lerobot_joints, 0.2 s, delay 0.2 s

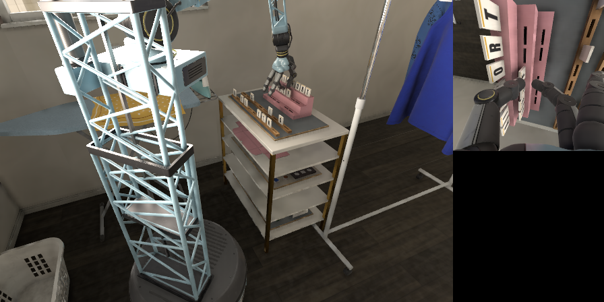R joints 26 64 16 84 -42 26 -121, 831 -242 154, 17 -13 -98, -71 67 -21, 11, tips 0 -18 176, 30 120 161, 0 16 178, -30 123 159. Torso joints 757. Base. Camera -605 -570 709, 73 37 -57, 43 -90 -4
{"j1.pos": 26.3, "j2.pos": 64.0, "j3.pos": 15.7, "j4.pos": 84.2, "j5.pos": -42.0, "j6.pos": 26.4, "j7.pos": -120.7, "grip.pos": 7, "thumb_x.pos": 0.0, "thumb_y.pos": -18.5, "thumb_z.pos": 175.7, "index_x.pos": 30.3, "index_y.pos": 120.0, "index_z.pos": 161.2, "middle_x.pos": 0.0, "middle_y.pos": 16.3, "middle_z.pos": 178.3, "ring_x.pos": -30.3, "ring_y.pos": 122.8, "ring_z.pos": 158.6, "t1.pos": 756.7, "forward.pos": 0.0, "left.pos": 0.0, "turn_left.pos": 0.0}

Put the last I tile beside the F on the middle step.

{"j1.pos": 29.6, "j2.pos": 62.5, "j3.pos": 18.3, "j4.pos": 92.0, "j5.pos": -38.8, "j6.pos": 28.2, "j7.pos": -123.8, "grip.pos": 10, "thumb_x.pos": 0.0, "thumb_y.pos": -20.2, "thumb_z.pos": 175.6, "index_x.pos": 30.3, "index_y.pos": 124.8, "index_z.pos": 156.5, "middle_x.pos": 0.0, "middle_y.pos": 18.0, "middle_z.pos": 178.3, "ring_x.pos": -30.3, "ring_y.pos": 123.9, "ring_z.pos": 157.3, "t1.pos": 756.7, "forward.pos": 0.0, "left.pos": 0.0, "turn_left.pos": 0.0}
